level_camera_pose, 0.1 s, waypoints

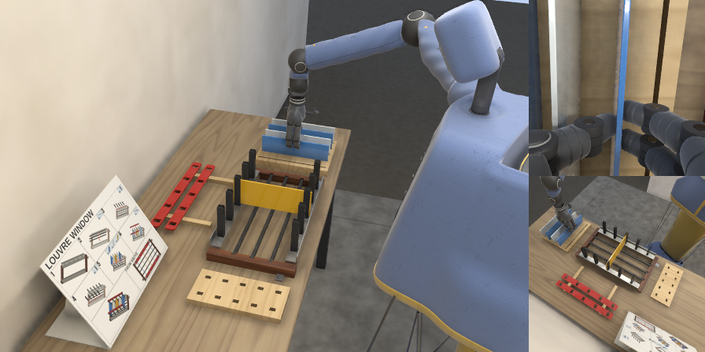R 154 1122 1933, 0 100 0, -27 0 -96, 0, tips 0 -10 175, 15 11 177, -15 11 178. Base. Camera 1213, 2 55 83, 100 -3 0
R538780733500600500473500404000t500500500i500500500m500500500 B500500500

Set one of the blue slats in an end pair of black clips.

R539780733500600500473500404000t500529483i500477489m500475487
